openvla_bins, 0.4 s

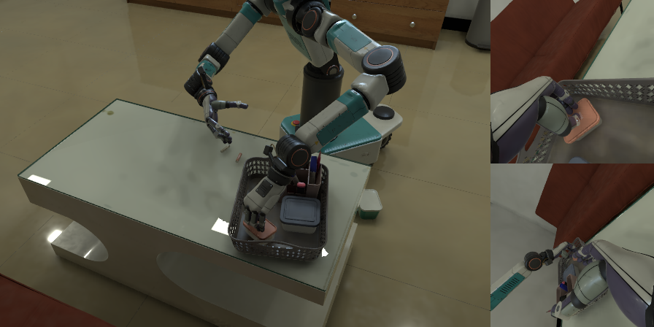R -29 -127 1250, 89 28 -36, -42 81 -41, 93, tips 15 -10 122, 21 103 119, 4 105 123, -13 105 119, -28 102 98. L 31 152 1142, 2 76 65, 79 -41 45, 7, tips 16 -38 120, 21 -61 122, 4 -59 122, -13 -62 119, -28 -63 108. Camera 1347, -2 -76 -65

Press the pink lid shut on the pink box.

128 128 128 128 128 128 255 128 128 128 128 128 128 128 128 128 128 128 128 128 128 128 129 128 128 128 128 128 32 127 138 131 128 125 129 128 124 129 128 128 128 128 128 128
